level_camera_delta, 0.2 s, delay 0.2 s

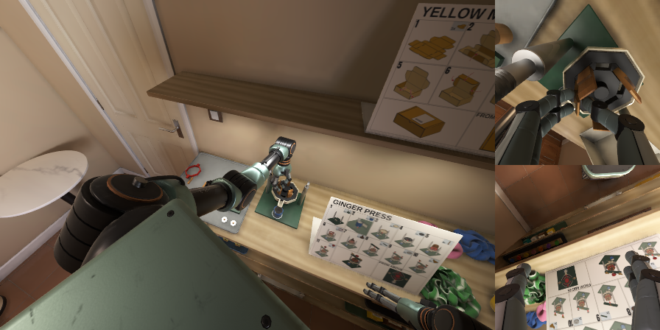R 445 670 17, 17 97 19, -75 0 66, 126, tips 0 -75 146, 12 74 147, -12 74 147. L 163 705 486, 2 98 -21, 94 6 34, 10, tips 0 15 145, 12 -12 147, -12 -12 146. Base. Head 41 48. Camera 1705, 0 74 67, 100 0 0

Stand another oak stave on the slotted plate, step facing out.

R500500500 L500492500500500500503t500500500i500498500m500498500 B500500500 E499500
